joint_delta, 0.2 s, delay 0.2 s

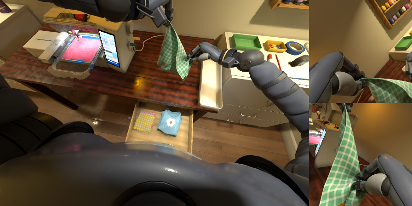R joints 49 53 -53 113 79 -34 14, 530 -78 429, 8 58 -81, 74 51 44, 0, tips 14 45 125, 21 54 126, 1 51 127, -13 47 122, -28 49 110. L joints 134 40 -123 127 37 -41 95, 534 45 581, 45 -25 -86, -75 41 -52, 0, tips 15 -43 124, 21 -51 126, 4 -46 125, -13 -47 122, -27 -49 109. Torso joints 659. Base. Camera 110 11 803, 41 8 -91, 19 -98 0

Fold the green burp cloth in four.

R499500499501495501505500t507541477i498476489m504486492r500501500l500500500 L503500501500502499497500t506463479i497524488m501510494r500500500l500500500 B500500500
